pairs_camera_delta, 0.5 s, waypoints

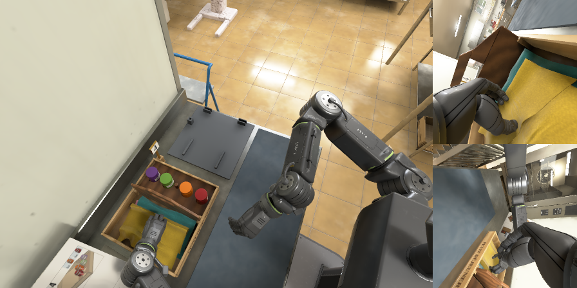R 62 228 638, -50 22 83, -47 74 -48, 0, tips 12 37 103, 18 44 105, 3 41 105, -10 42 103, -23 43 92. L -206 304 797, -23 28 93, -36 87 -35, 38, tips 12 -14 104, 18 -64 105, 3 -65 105, -11 -65 102, -23 -67 92. Base. Camera 857, -3 -52 -85

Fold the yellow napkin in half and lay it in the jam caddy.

R: position x=+0 y=+0 z=+0 grip=+1 thumb thumb_x=+1 thumb_y=+3 thumb_z=-1 index index_x=+0 index_y=-2 index_z=-1 middle middle_x=+0 middle_y=-1 middle_z=-1 ring ring_x=+0 ring_y=+0 ring_z=+0 little little_x=+0 little_y=+0 little_z=+0 | L: position x=+0 y=+1 z=+3 rotation rx=-3.2 ry=-1.0 rz=+0.7 grip=+13 thumb thumb_x=+3 thumb_y=+9 thumb_z=+1 index index_x=+0 index_y=-4 index_z=+0 middle middle_x=+0 middle_y=-2 middle_z=+0 ring ring_x=+0 ring_y=-3 ring_z=+0 little little_x=+0 little_y=-2 little_z=+0 | base forward=+0 left=+0 turn_left=+0.0
